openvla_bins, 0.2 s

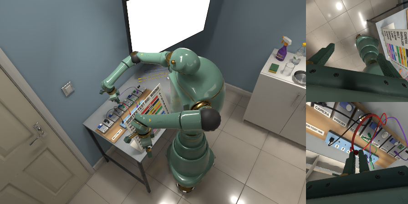R -277 -5 1729, 26 59 77, -17 -76 63, 10. L -31 221 1109, 10 63 77, -27 -72 63, 110. Base. Camera 1487, -10 -63 -77

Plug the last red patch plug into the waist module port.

98 157 110 120 95 156 0 128 128 128 128 128 128 255 128 128 128
